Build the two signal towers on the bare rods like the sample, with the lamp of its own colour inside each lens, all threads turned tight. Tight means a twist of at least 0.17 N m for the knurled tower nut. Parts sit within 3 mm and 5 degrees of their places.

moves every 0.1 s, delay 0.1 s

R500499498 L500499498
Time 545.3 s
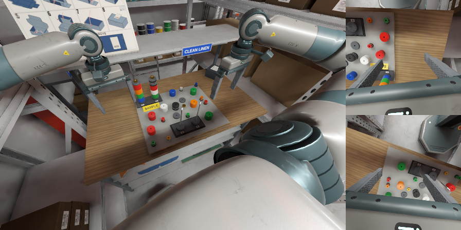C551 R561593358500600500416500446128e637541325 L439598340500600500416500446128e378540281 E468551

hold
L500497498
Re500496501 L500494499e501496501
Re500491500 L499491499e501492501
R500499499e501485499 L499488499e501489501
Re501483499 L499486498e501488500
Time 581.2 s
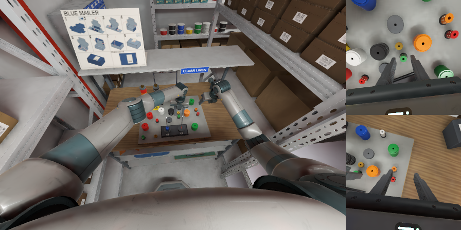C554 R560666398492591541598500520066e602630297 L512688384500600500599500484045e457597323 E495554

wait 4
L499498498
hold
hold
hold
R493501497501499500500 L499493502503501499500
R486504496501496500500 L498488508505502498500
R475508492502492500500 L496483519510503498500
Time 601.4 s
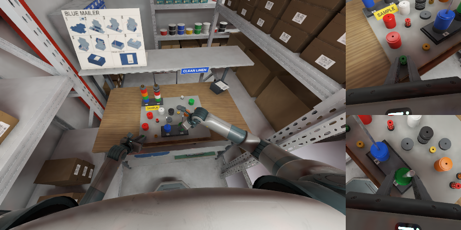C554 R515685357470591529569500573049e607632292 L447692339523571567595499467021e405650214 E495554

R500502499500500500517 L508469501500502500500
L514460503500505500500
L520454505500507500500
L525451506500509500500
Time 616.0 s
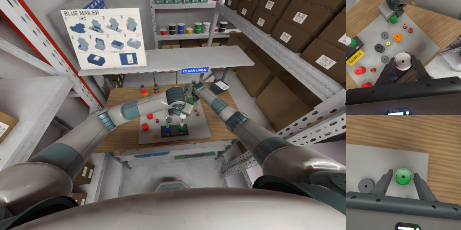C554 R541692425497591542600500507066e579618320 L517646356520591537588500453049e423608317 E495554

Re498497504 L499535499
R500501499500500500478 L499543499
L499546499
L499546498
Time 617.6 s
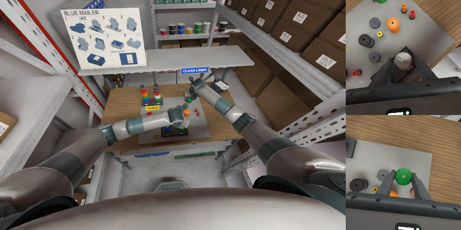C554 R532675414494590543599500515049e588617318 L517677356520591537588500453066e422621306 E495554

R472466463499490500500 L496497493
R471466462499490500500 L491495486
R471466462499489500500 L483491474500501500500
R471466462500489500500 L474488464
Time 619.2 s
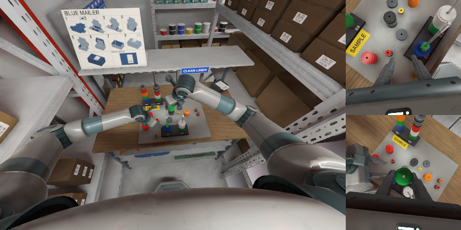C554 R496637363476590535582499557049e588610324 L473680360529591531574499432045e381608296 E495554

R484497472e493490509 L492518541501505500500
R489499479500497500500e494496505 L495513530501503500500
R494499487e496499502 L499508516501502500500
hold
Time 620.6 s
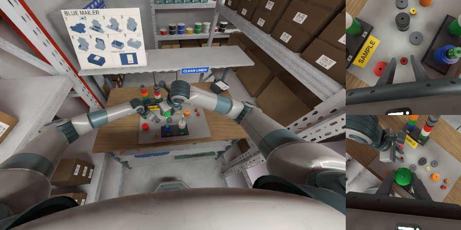C554 R490636353475591534579499561049e585607327 L470687375531590529569499428045e386606301 E495554

L498493500500498501500
L494487501500495501500
L488480504500490500500
L483476507500486500500
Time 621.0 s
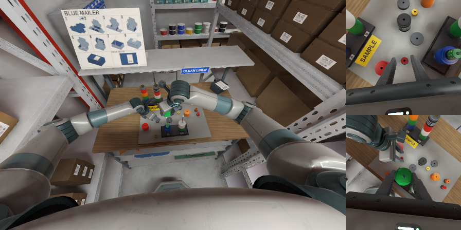C554 R490636353475591534579499561049e585607327 L469685375530591530571500430045e385606301 E495554

L478474510500481500500
L475474512500479500500
L473476513500477500500
L472477514500477500500
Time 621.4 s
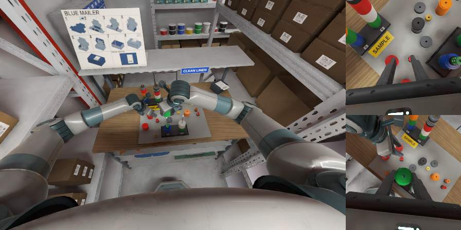C554 R490636353475591534579499561049e585607327 L461676380522591536586499449045e382603300 E495554

L472477514500478500500
L473478513500481501500
L477481511500485501500
L483485508500489501500
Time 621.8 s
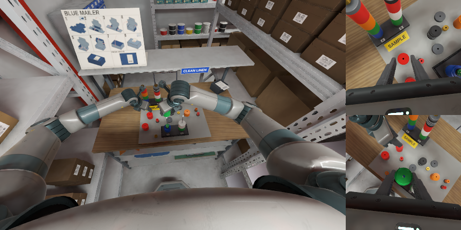C554 R490636353475591534579499561049e585607327 L451669384513591540595499470045e380601300 E495554

L489490505
hold
hold
hold
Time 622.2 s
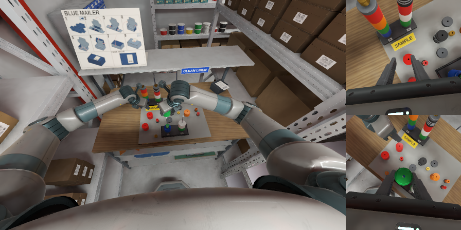C554 R490636353475591534579499561049e585607327 L449667386510591541597500475045e379600300 E495554

hold
R501506499
R501513499
R501517499
R501515499
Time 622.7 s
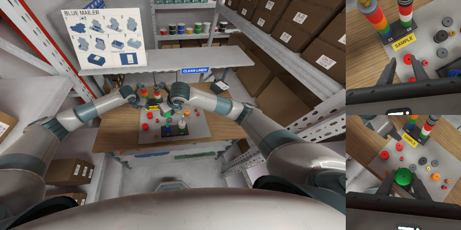C554 R490640353475591534579499561049e586609326 L449667386510591541597500475045e379600300 E495554

R501512499
R501510499
R501509499
R501510499
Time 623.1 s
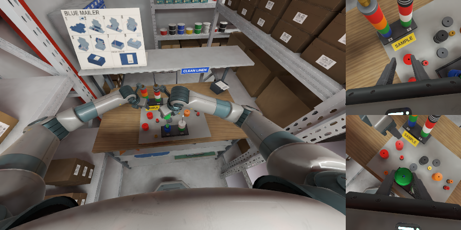C554 R490643353475591534579499561049e586610324 L449667386510591541597500475045e379600300 E495554

R501517499
R501525499
R501536499
R501543499
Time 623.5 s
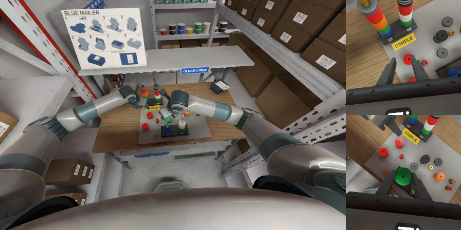C554 R490650353475591534579499561049e587613322 L449667386510591541597500475045e379600300 E495554

R501546499
R500545498500500501500
R500541499
R500536499
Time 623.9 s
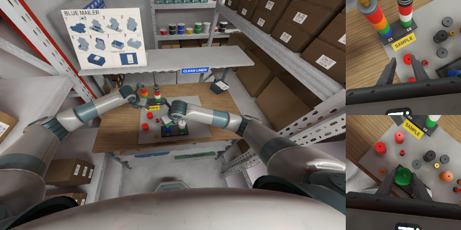C554 R490666353475591533579500561049e589620316 L449667386510591541597500475045e379600300 E495554

R501530499
R501523499
R501517499
R501511499
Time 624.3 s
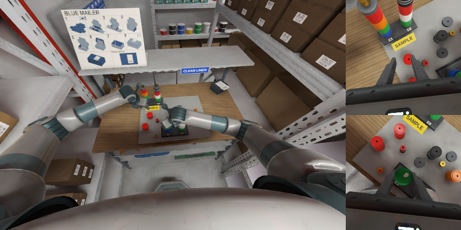C554 R490676353474591533579500561049e590623312 L449667386510591541597500475045e379600300 E495554

hold
R500502499500500500517
hold
hold
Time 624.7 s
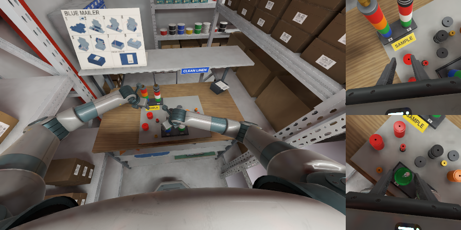C554 R490677353474591534579500561066e590624312 L449667386510591541597500475045e379600300 E495554

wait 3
R500498500 L501499499
R497495504 L504501498500501500500
R493490511 L507504496500503500500
R488482523 L511508493500506500500
R485476535500501500500 L514510492500508500500
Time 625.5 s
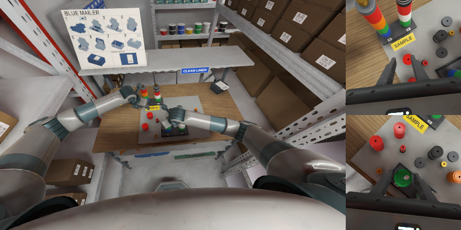C554 R489676355474591533579500561066e588623313 L449667385511591540597500474045e380601301 E495554

R491475543500503500500 L518513490501511500500
R502479545500505500500 L521514489501514499500
R521487545500506500500 L522516487500516500500
R537493543501508500500 L523515487500517500500
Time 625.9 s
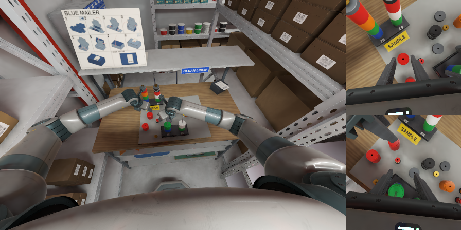C554 R486669369476591534581500558066e583617320 L456672382517591539592500461045e381603300 E495554

R551501540501509500500 L523515488500517500500
R560507537501510500500 L522516488500517500500
R565512533500511500500 L521517489500517500500
R566514530500511500500e535493490 L520517489500517500500
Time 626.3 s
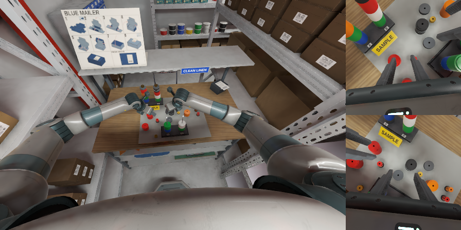C554 R502669383479591537587500550066e593614319 L463678379524591535583500444045e383605300 E495554

R567516529501511500500e534493490 L518518490500515500500
R567517528501511500500 L516517491500513499500
R567520527501511500500 L512515493500509500500
R565522526500510500479 L508512495500506500500
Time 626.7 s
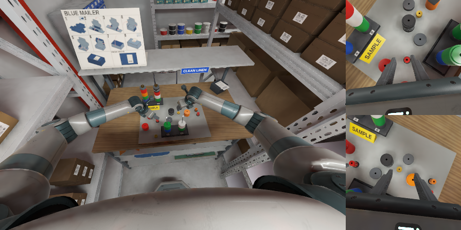C554 R524675393484591539592500538066e604612315 L468684376529591530572500431045e385606301 E495554

R561524523500509500500 L505507496500504500500
R555524521500508500500
R543520516501506500500 L501500499
R531516510
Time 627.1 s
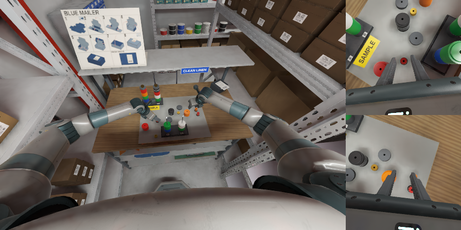C554 R543683401488591540596500529045e610612312 L470686375531591529569500428045e386607301 E495554

R517509505501502499500
R508504502
hold
hold
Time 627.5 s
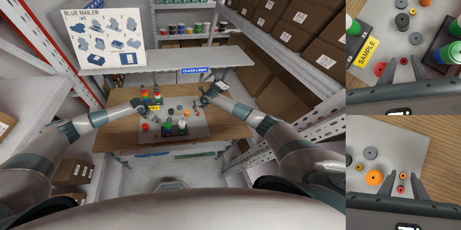C554 R550686404489591541597500526045e611612311 L470686375531591529569500428045e386607301 E495554

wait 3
R499498499
R498498499
hold
hold
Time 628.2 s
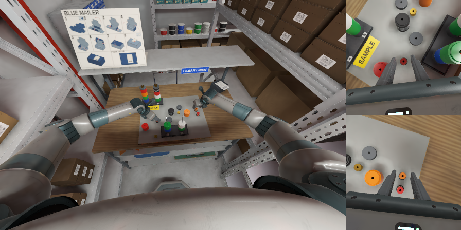C554 R549686404489591541597499526045e611612311 L470686375531591529569500428045e386607301 E495554

hold
hold
R500503498
R500507498
R500513498
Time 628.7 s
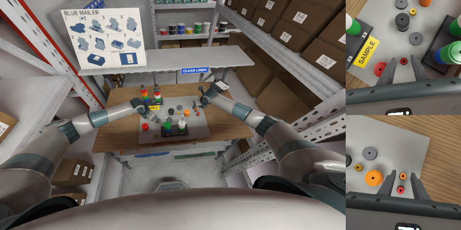C554 R549687403489591541597500526045e610612311 L470686375531591529569500428045e386607301 E495554

R500516499
R500515499
R500512499
hold
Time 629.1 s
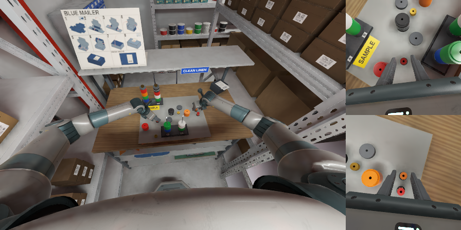C554 R549692404489591541597500526045e609614310 L470686375531591529569500428045e386607301 E495554

hold
hold
R499499499500500501471
hold
